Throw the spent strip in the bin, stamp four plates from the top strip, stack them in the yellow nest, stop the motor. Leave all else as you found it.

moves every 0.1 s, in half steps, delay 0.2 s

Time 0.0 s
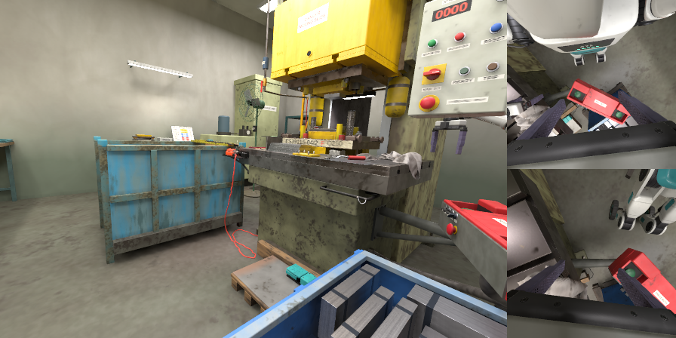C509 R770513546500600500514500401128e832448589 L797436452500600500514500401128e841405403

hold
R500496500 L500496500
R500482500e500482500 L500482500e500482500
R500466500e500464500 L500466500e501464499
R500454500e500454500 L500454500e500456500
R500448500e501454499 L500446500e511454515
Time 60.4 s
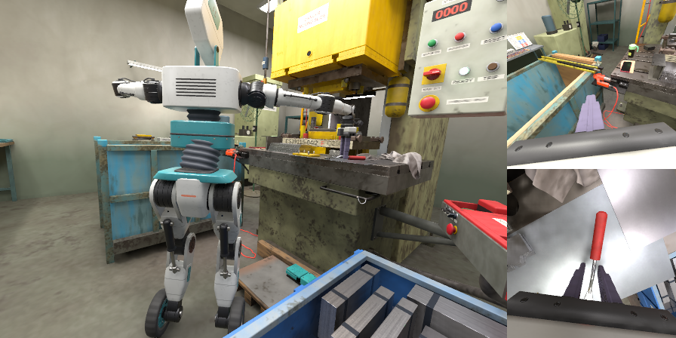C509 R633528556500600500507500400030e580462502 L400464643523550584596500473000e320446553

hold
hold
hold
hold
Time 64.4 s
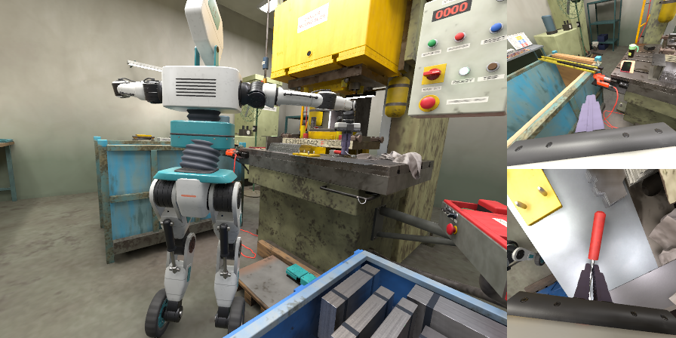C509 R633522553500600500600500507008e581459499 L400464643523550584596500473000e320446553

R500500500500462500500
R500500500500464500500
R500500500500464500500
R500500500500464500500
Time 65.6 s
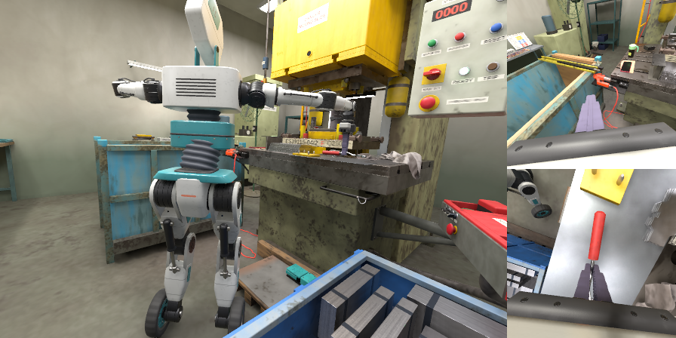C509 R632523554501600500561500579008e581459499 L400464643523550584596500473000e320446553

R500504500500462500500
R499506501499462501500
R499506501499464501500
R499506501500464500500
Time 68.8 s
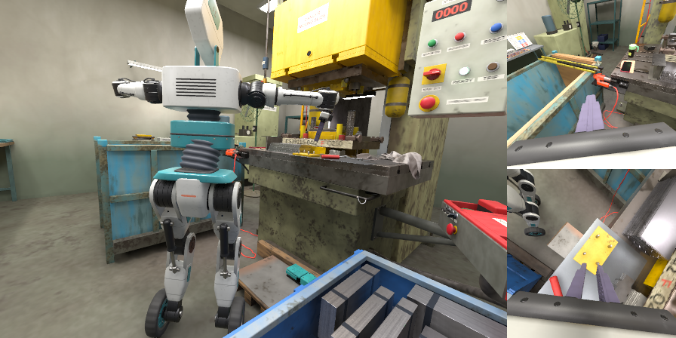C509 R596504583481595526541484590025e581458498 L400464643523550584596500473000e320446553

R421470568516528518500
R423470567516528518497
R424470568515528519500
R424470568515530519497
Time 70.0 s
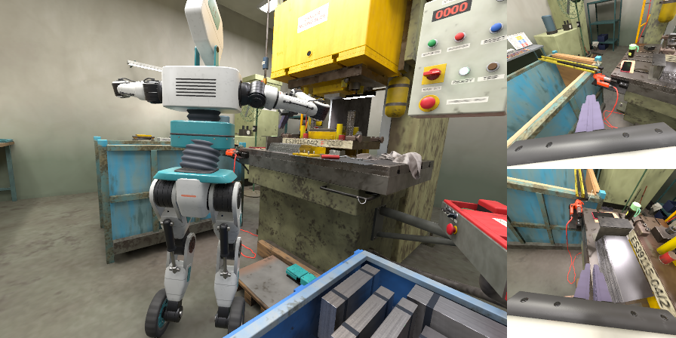C509 R546485627479570568592489539007e578469515 L400464643523550584596500473000e320446553

R446478548512520513500
R463484533510516508500
R482492516504508504500
R494496505503502503500
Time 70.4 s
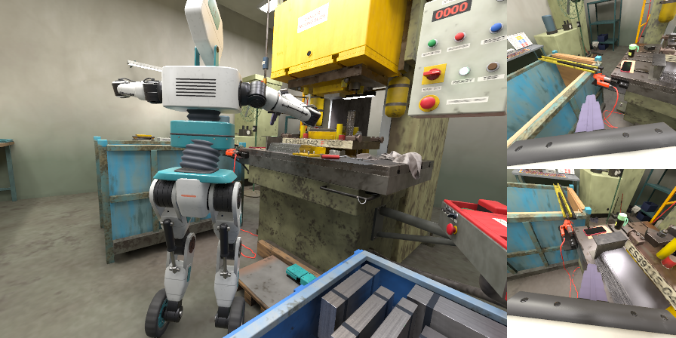C509 R531479640486561578598498520000e572474529 L400464644523550584596500473000e320446553

hold
hold
hold
hold
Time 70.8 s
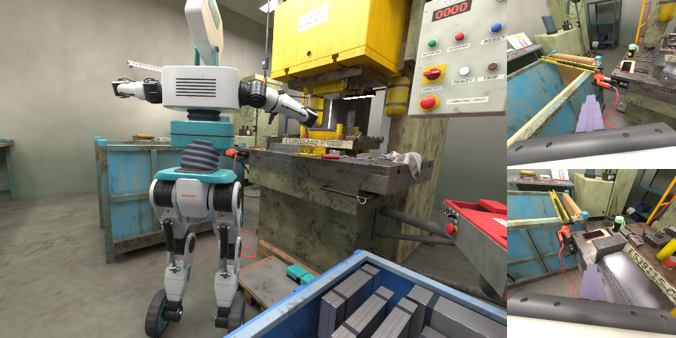C509 R529478642487559580599500516000e570475531 L400464643523550584596500473000e320446553

hold
B500500502
B500500509
B500500519
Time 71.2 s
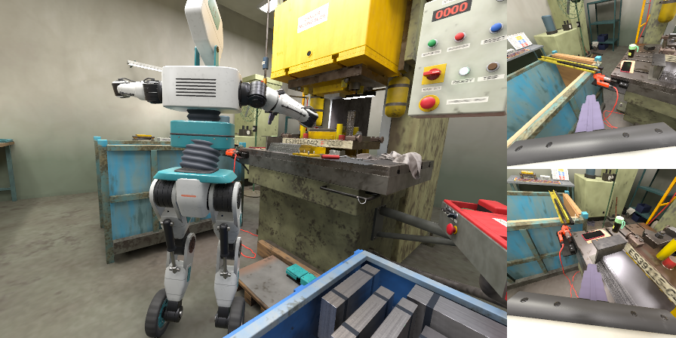C509 R529478642487559580599500516000e570475531 L400464643523550584596500473000e320446553

B500500530
R497500500 L497500500 B500500540
B500500549
R497500503 B500500556
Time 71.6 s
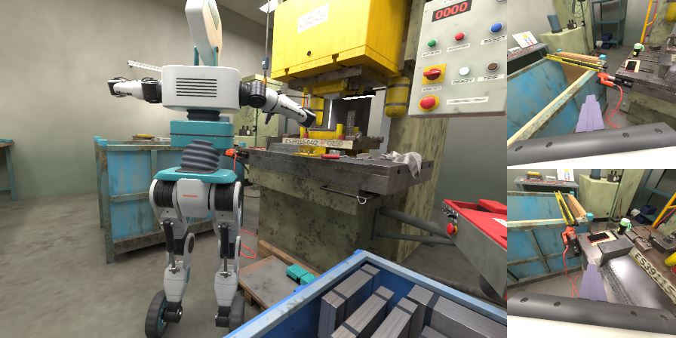C509 R521478646483559579598500521000e568475538 L392464641519550585598500478000e316446547

L499500499 B500500563
B500500569
R499498499 B500500574
B500500577
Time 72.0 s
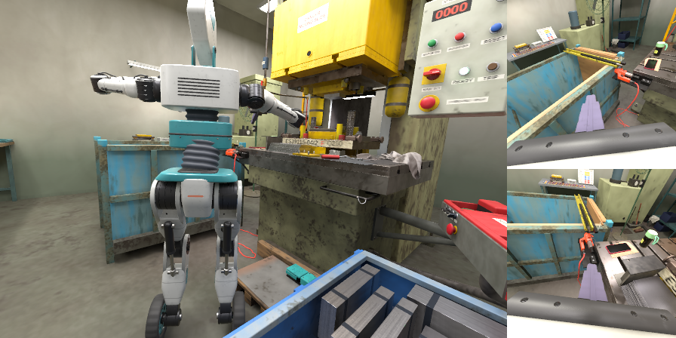C509 R494478657470559575593500537000e558475559 L368464631504550587600500495000e309446525

B500500579
R500500500 B500500580
L499500499 B500500579
B500500576
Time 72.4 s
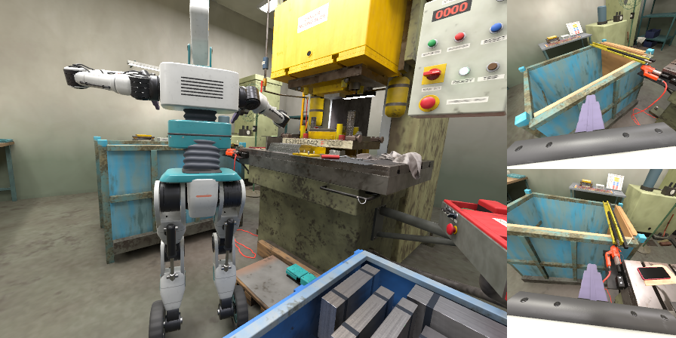C509 R454478665454559566582500558000e539475584 L337464610484550585598500518000e305446493

L500500500 B500500572
B500500568
L501500501 B500500562
B500500555
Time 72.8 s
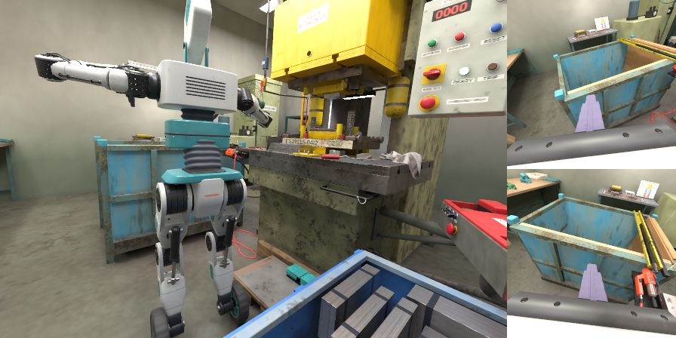C509 R413478663440559554566499575000e515475604 L313464582465550579592500540000e308446461

R503500500 B500500547
L501500501 B500500538
B500500528
R501500501 L500500503 B500500517
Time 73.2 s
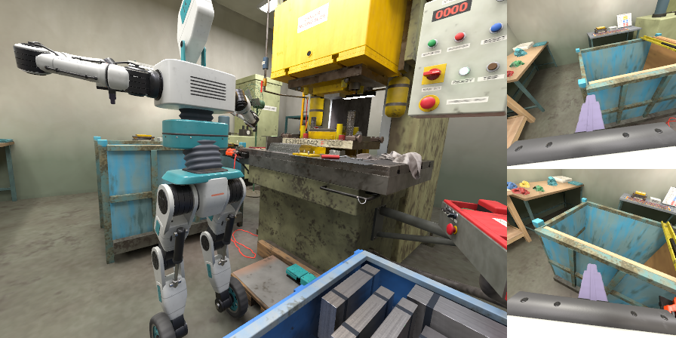C509 R384478655431559543552499585000e495475615 L299464559452550572583500555000e315446439

R504500502 L501500504 B500500507
B506500500
B517500495
B531500491
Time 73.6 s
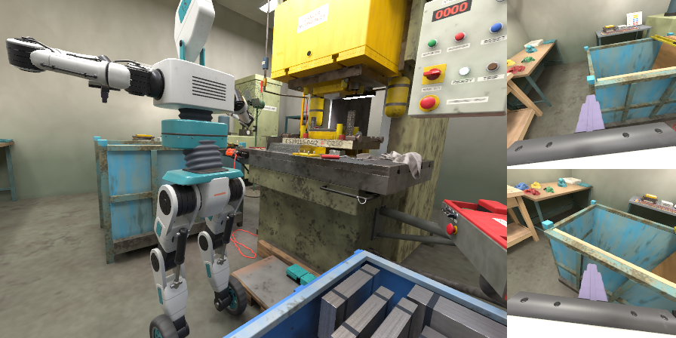C509 R375478652429559539547499588000e488475618 L296464551448550569580500560000e318446432

B543500488
B552499486
B558499484
B562499483
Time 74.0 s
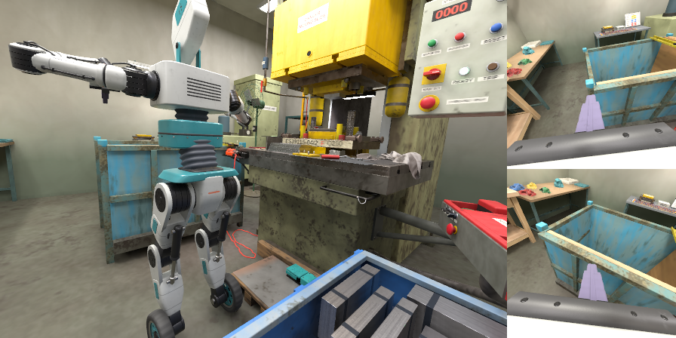C509 R371477661430559540549499587000e483475625 L289464562449550570581500558000e308446443

B562499483
B559499484
B553499485
B544499487
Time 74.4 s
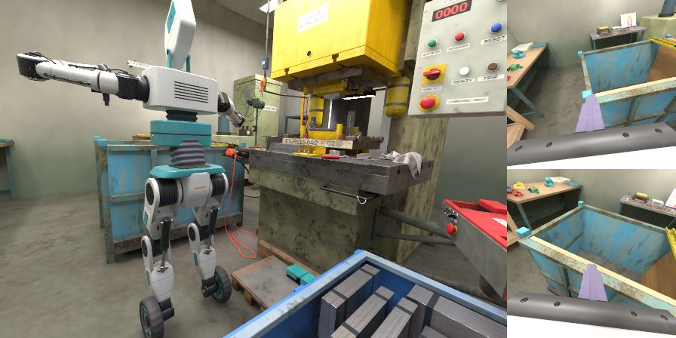C509 R360478684432559544554500584000e470475641 L273464589453550573584500554000e287446469

B533500491
B521500494
B509500497
B502500496
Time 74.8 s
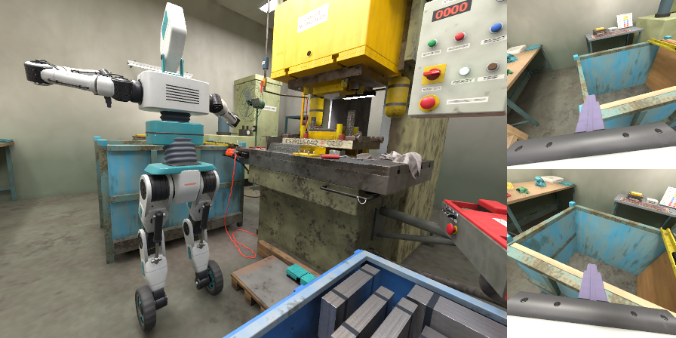C509 R353478701434559546557500582000e462475654 L263464610456550574586500551000e272446489

B503500492
B508500485
B512500478
R500504503 B515500471
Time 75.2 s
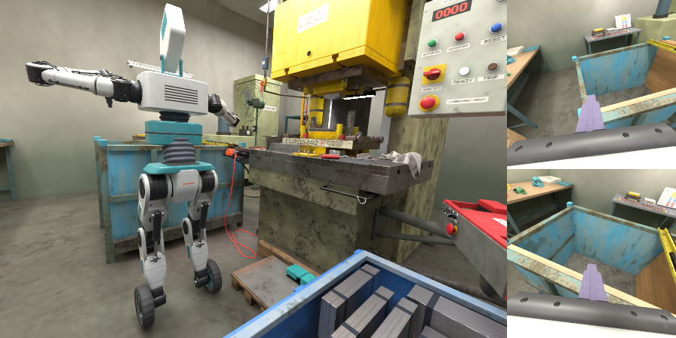C509 R355477703434559547558499581000e462475655 L263463613457550575587500549000e270446493

R503500500 L501500501 B518499465
B521499459
B524499454
B526499449
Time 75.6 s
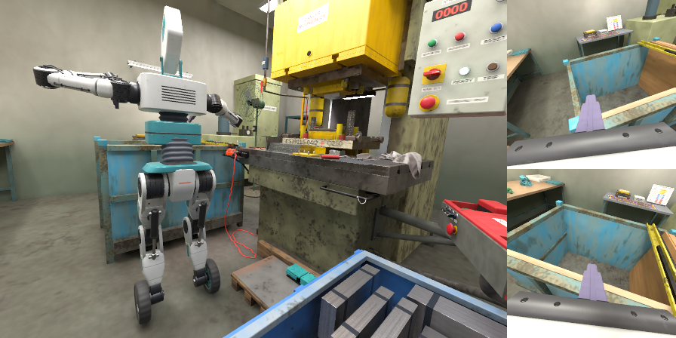C509 R365477711438559553565499576000e468475654 L266464629464550579591500542000e263446509

R501500501 B528499443
B531498438
L501500501 B533498434
L503500503 B535498431
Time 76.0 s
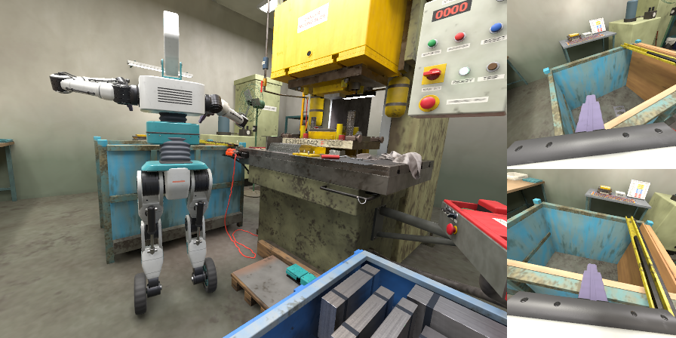C509 R386477724447559561576499565000e479475651 L275464658476550583596500528000e254446539

B537498427
B538497424
R503502500500502500500 B540497421
B541497419
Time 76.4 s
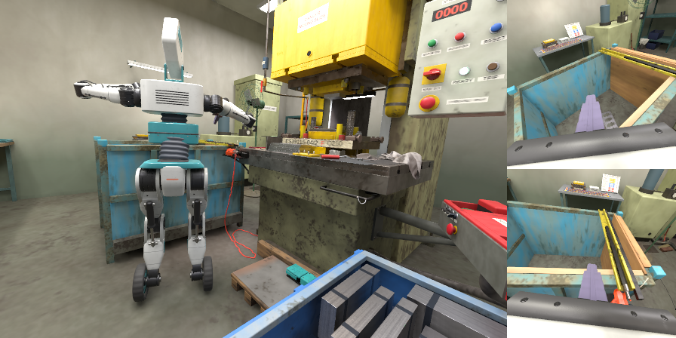C509 R418477735461559571588500548000e493475645 L296464694494550586600500507000e249446583

B541497418
B542496417
B542496416
B542497415
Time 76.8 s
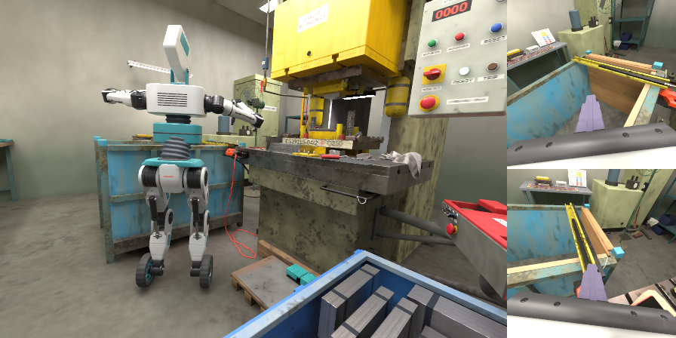C509 R456478740480559579597499524000e508475633 L328464730515550585598500482000e256446633

B542497416
B542497417
B541497418
B540497420
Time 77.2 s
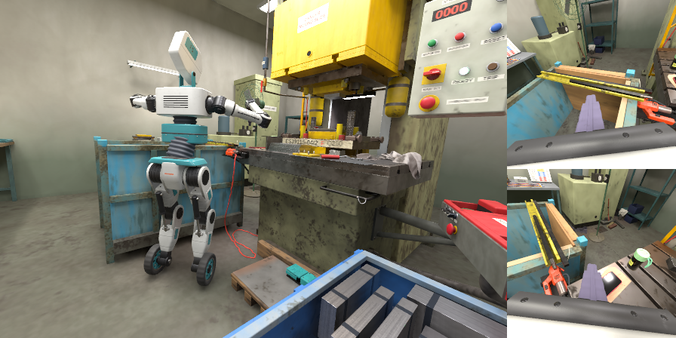C509 R497478734501559581600500499000e519475618 L370464758537550578591500458000e276446682

B539497423
B537497426
B535498429
R500500500 B534498432
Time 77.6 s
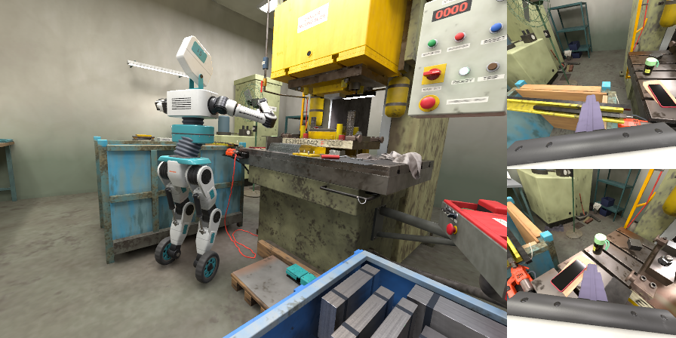C509 R533478719521559578597500475000e526475602 L415464773554550567578500437000e305446723

B532498437
B529498442
B527499447
R497498500 L497498500 B524499451
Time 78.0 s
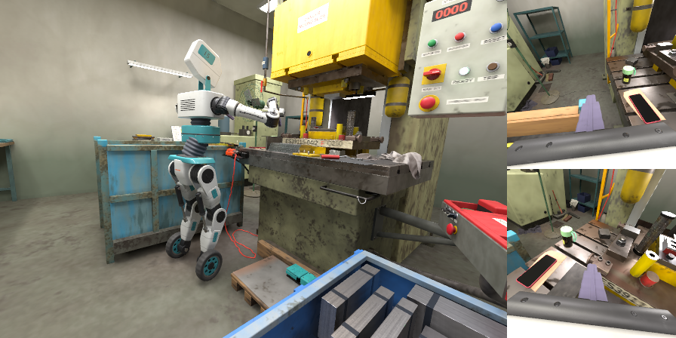C509 R560478701536559572589500455000e529475587 L456464777567550555563500422000e338446751

B521499457
B518500463
R500498500 B516500469
L497500500 B513500475
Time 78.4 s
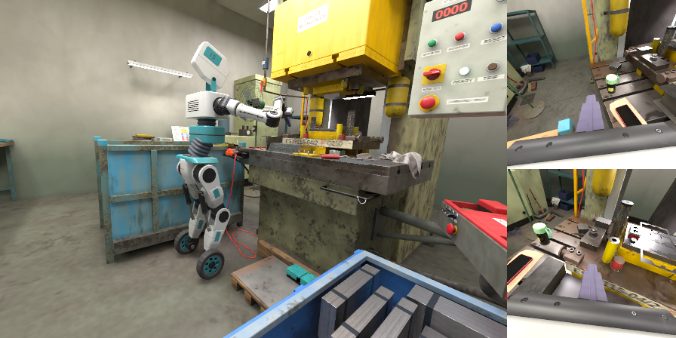C509 R576478684547559566582500442000e529475576 L485464775575550544551500414000e364446766

R500500503 B509500482
R499500501500498500500 L497500500 B506500488
hold
B503500492
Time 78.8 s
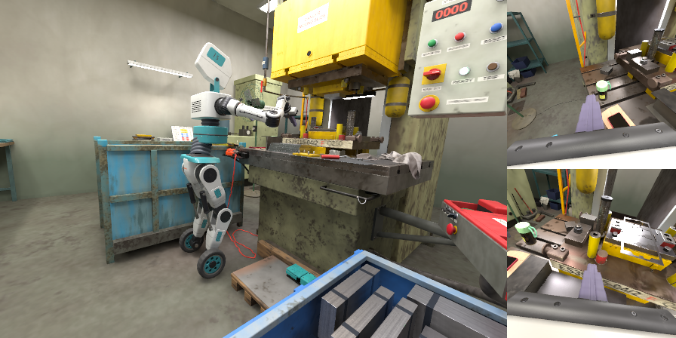C509 R584478674552559562577500436000e528475570 L500464772578550538544500410000e379446773

B508500479
B515499462
R504504499 L506502500 B521499447
R503502497 L506500497 B525499438
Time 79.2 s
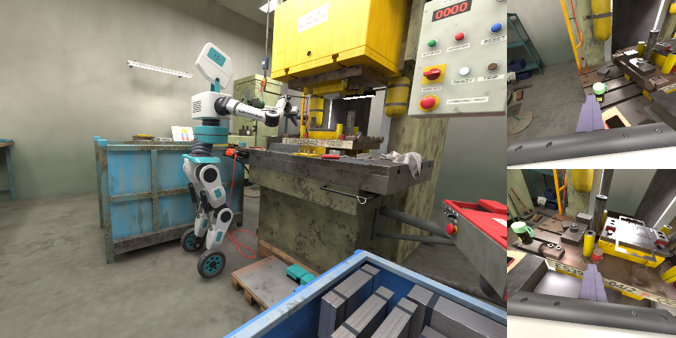C509 R586477669554558561575499434000e527475567 L506463770579550535540500408000e385446775

R500500497500502500500 B526499434
B525498436
L500500500 B522498442
R500500500 B518499454
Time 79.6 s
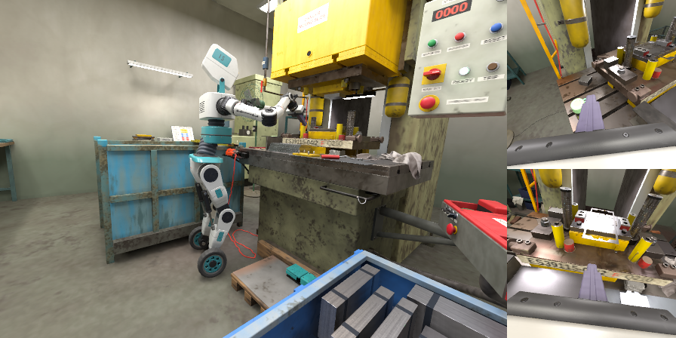C509 R597478643564559550562499421000e521475553 L537464756584550520523500403000e419446783

B512500469
R498498504 L496500504 B505500487
R498498504
L496498501
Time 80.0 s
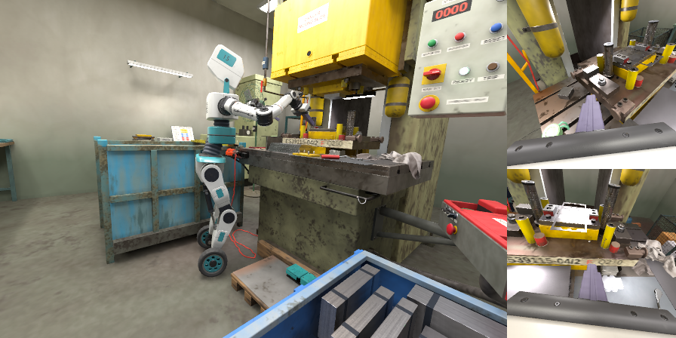C509 R603478620570559540550500413000e514475543 L559464741586550508509500400000e446446785

hold
R503500500500498500500
R500500500
R500500500500500500500
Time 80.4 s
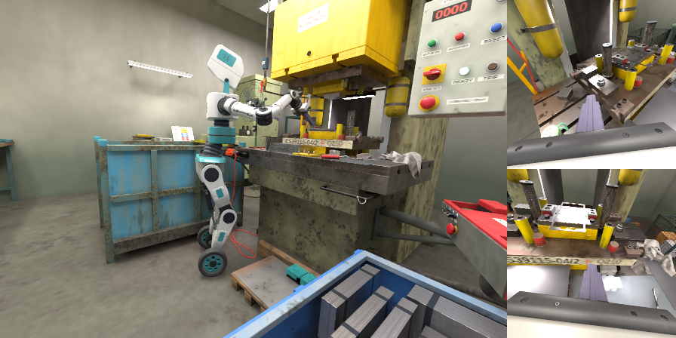C509 R603478621571559540549500413000e514475543 L559464742586550508509500400000e446446785

R500500500
hold
hold
hold
